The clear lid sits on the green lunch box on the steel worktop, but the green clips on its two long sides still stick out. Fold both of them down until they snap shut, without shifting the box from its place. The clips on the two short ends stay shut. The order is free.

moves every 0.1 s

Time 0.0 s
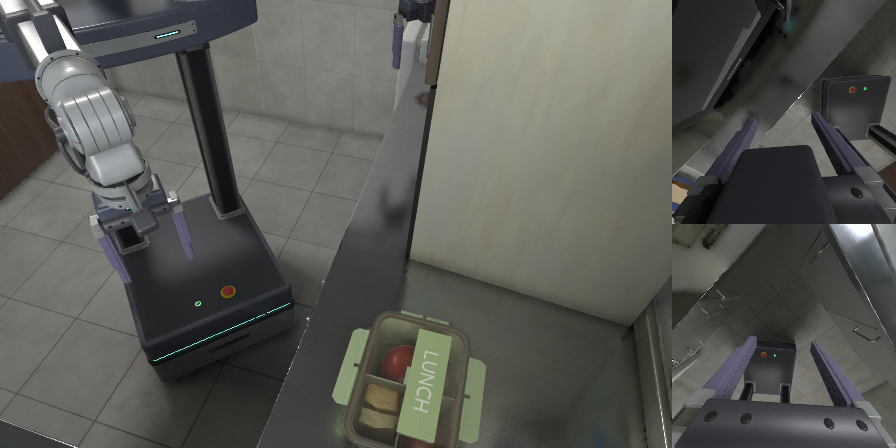C546 R437635362500600500411500454080e422572383 L544635510500600500411500454080e519572514

R499499500500500500460 L499499500
R499499500500500500460 L497499493499500500500
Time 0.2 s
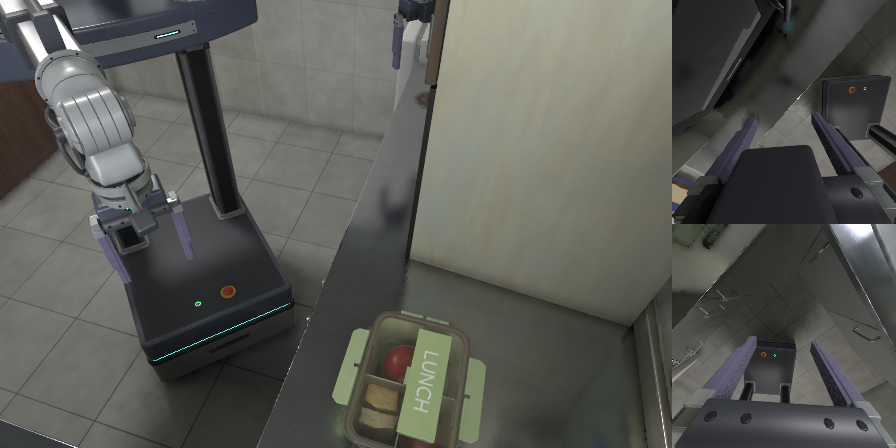C546 R437635362500600500411500454080e422572383 L544635510500600500411500454080e519572514

R499499500500500500460 L493499482498500500500
L488499468496500499500
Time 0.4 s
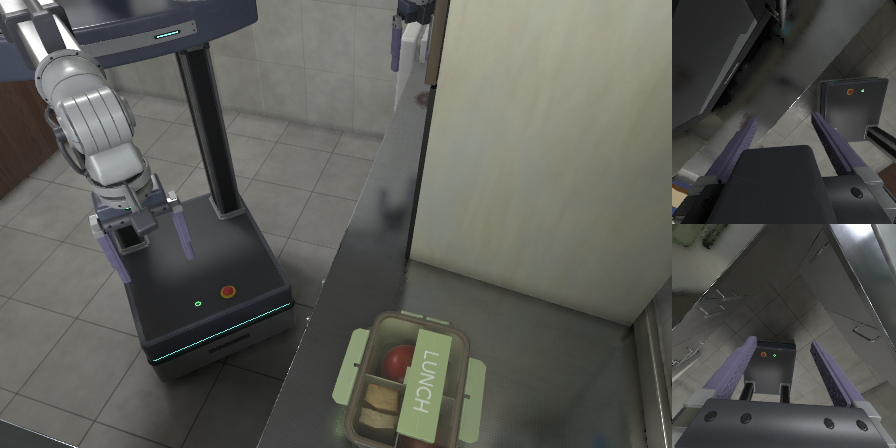C546 R437634362500600500411500454076e422572383 L543635505500600498411499454080e519572512

L484498457495501499500
R500499500500500500460 L480498450494501499500
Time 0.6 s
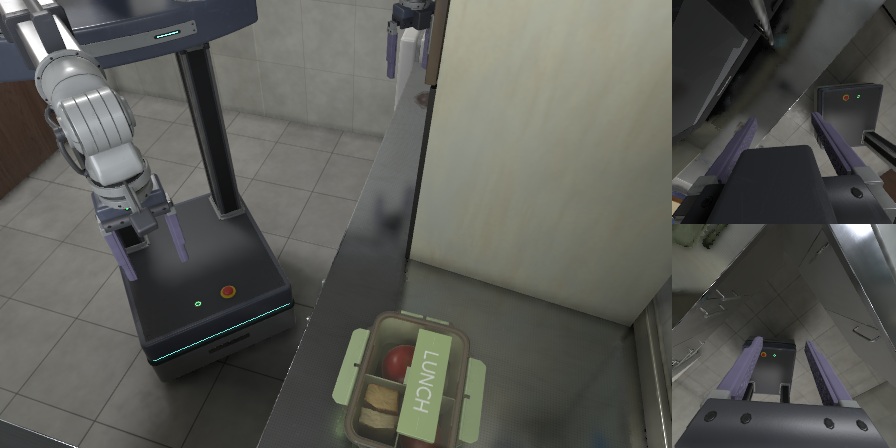C546 R437634362500600500411500454058e422572383 L539634497500600495411498454080e516572507

R500499500500500500460 L478498445493501499500
R500499500500500500460 L476497444493500499500
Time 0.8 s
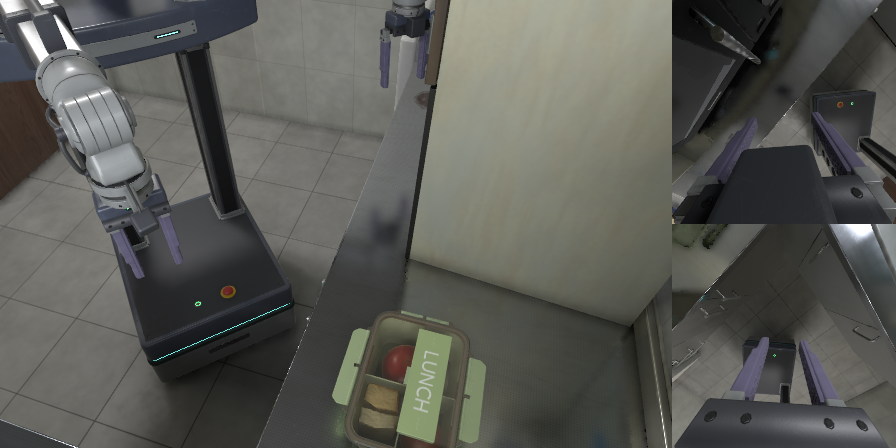C546 R437635362500600500411500454040e422572383 L535634486501600490411497455080e512572501

R499499499500500500460 L475497442492500499500
R499499499500500500465 L475496443492501499500
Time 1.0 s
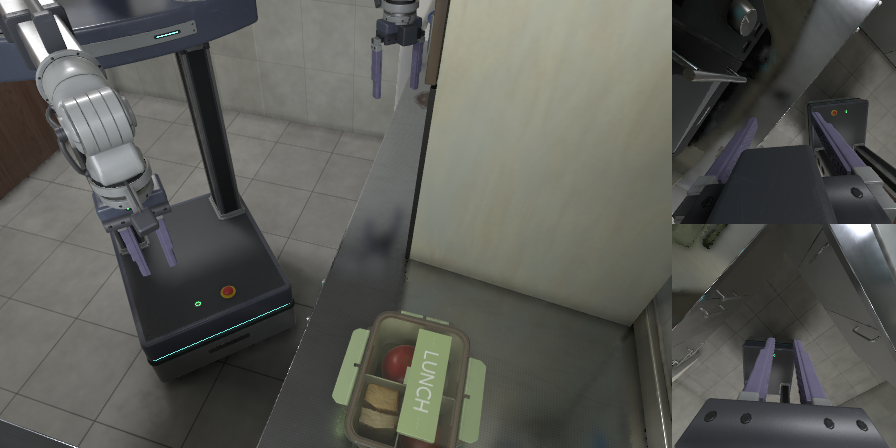C546 R437635362500600500411500454022e422572383 L530634475502599486411495455080e507572495

L476496443492501499500
L476496443492501499500
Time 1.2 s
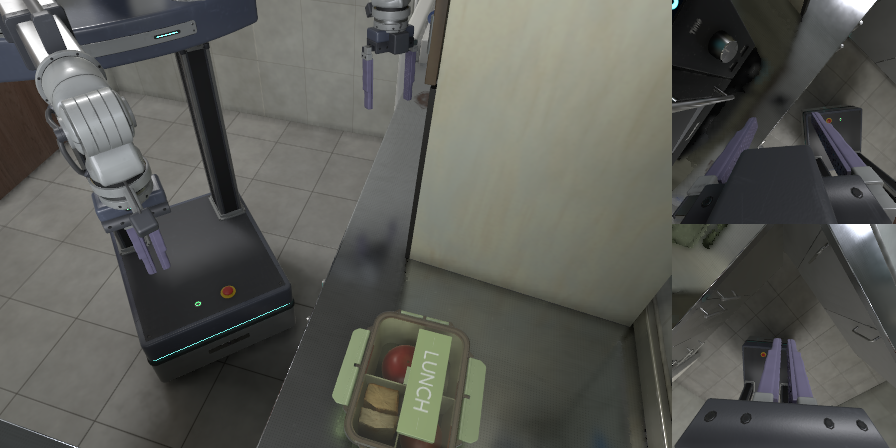C546 R437635362500600500411500454004e422572383 L526633464503598481410494456080e503572489

L476495443492501499500
L476494443491501499500
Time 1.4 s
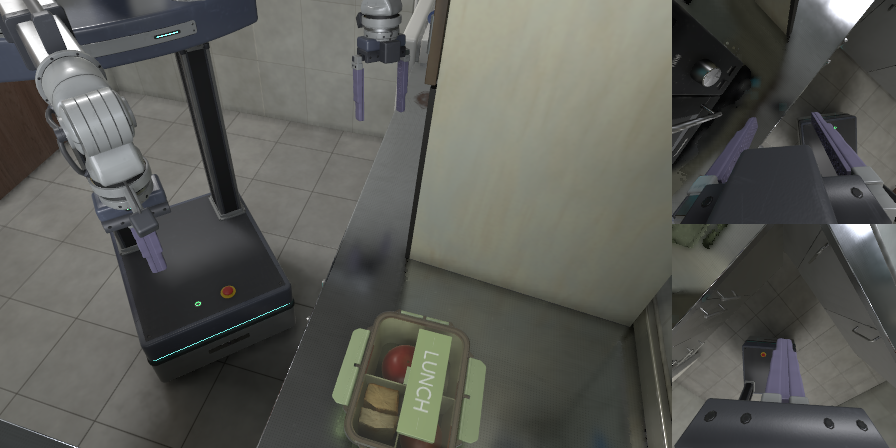C546 R437635362500600500411500454000e422572383 L521633453503597476410492457080e499572483

L477494443491501499500
L479493442491500499500
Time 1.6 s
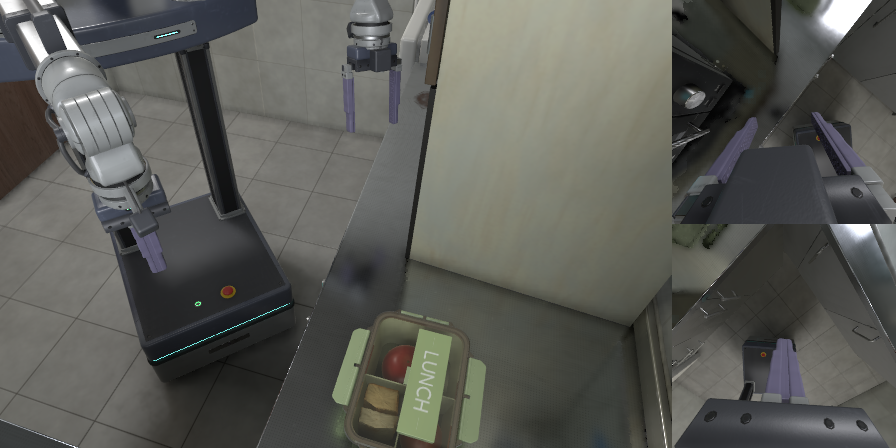C546 R437635362500600500411500454000e422572383 L517632442504595471410491458080e495572477

L481492442491500498500
L482491441490501498500
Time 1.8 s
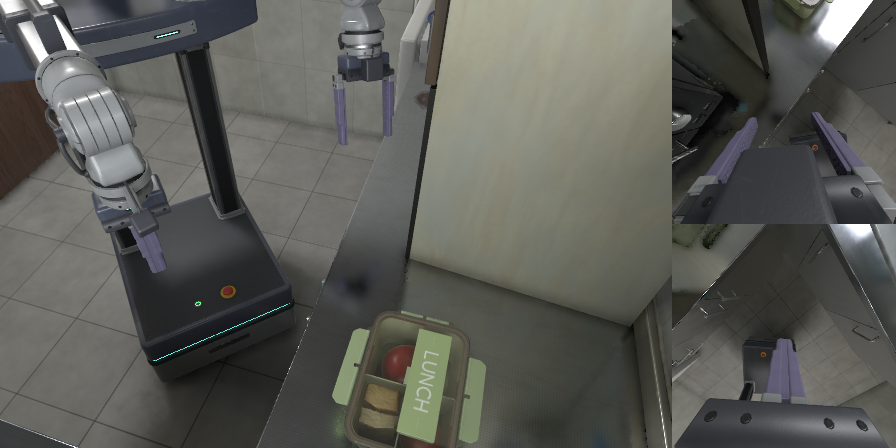C546 R437635362500600500411500454000e422572383 L513631430505594465410489458080e492572470

L484491441490501499500
L487490440490501499500
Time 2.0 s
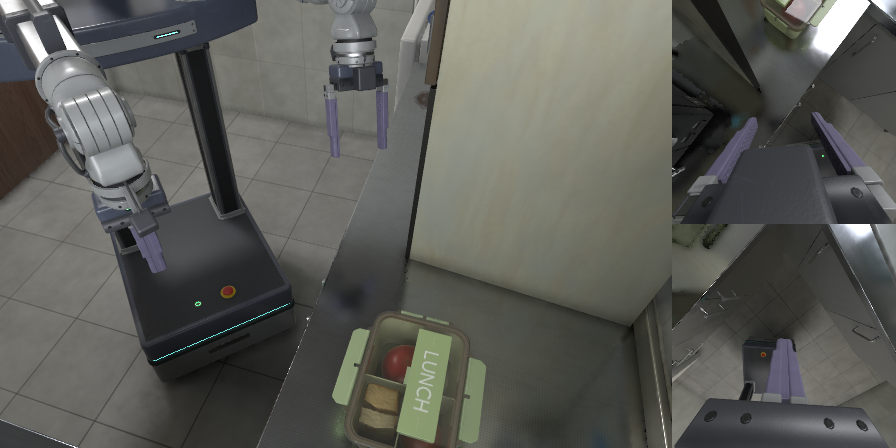C546 R437635362500600500411500454000e422572383 L510629419505591459409487460080e489572464

L490490439490501499500
R505499498498499499500 L493489439490501498500
